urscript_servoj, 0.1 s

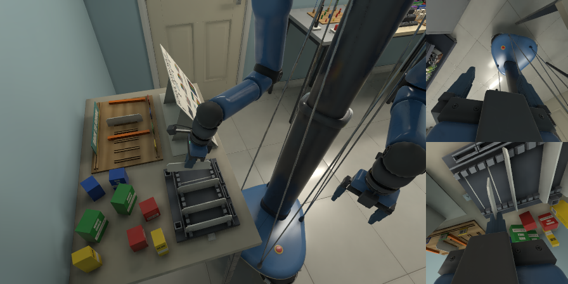R joints -1 -26 125 -11 -85 -138, 330 -254 107, 25 -18 -95, 66 75 3, 2. L joints 6 -49 144 0 -96 -6, 150 223 153, 0 0 -100, 0 -100 0, 94. Torso joints 845. Base. Camera 645 98 762, -51 -41 -76, -65 76 3
servoj([-0.0112, -0.4484, 2.1781, -0.1875, -1.4805, -2.4057]) # right
rq_move(250) # right
servoj([0.1028, -0.8537, 2.5209, -0.0008, -1.6678, -0.1054]) # left
rq_move(0) # left
set_torso([0.845])
set_base([0.000, 0.000, 0.0000])

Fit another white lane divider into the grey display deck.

servoj([-0.0699, -0.4707, 2.1327, -0.1750, -1.4282, -2.4608]) # right
rq_move(255) # right
servoj([0.1039, -0.8531, 2.5206, -0.0006, -1.6679, -0.1066]) # left
